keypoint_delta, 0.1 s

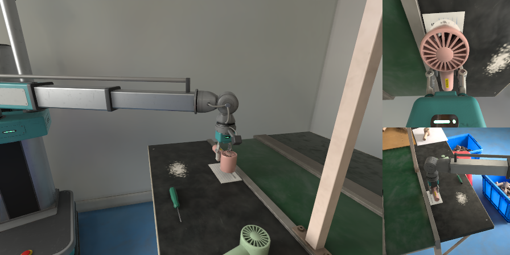R 119 306 609, 0 100 0, -97 0 -26, 28. Camera 1112, 0 31 95, 100 -1 0

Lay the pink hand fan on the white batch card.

R500507500495500499505500501
